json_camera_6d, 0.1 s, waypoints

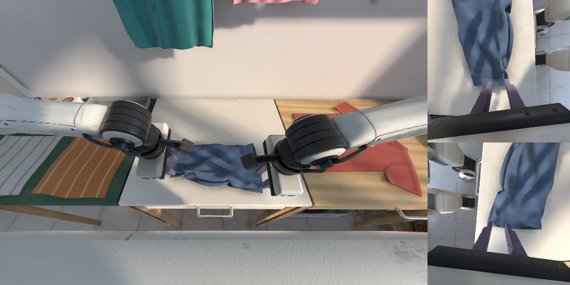R 148 113 445, 0 45 89, 1 -89 45, 36. L -138 75 468, 0 40 92, -1 92 -40, 36. Base. Head 0 55. Camera 1282, 0 -58 -81
{"right": {"position": [0.148, 0.113, 0.445], "rotation": [-1.000, -0.006, 0.002, 0.007, -0.893, 0.449], "gripper": 0.036}, "left": {"position": [-0.138, 0.075, 0.468], "rotation": [1.000, 0.006, -0.004, -0.007, 0.916, -0.402], "gripper": 0.036}, "base": [0.000, 0.000, 0.000], "head": [0.000, 0.951]}

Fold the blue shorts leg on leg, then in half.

{"right": {"position": [0.159, 0.093, 0.418], "rotation": [-1.000, -0.004, 0.004, 0.006, -0.892, 0.452], "gripper": 0.039}, "left": {"position": [-0.141, 0.063, 0.453], "rotation": [0.991, -0.115, 0.071, 0.134, 0.899, -0.416], "gripper": 0.039}, "base": [0.001, 0.000, 0.000], "head": [0.000, 0.940]}
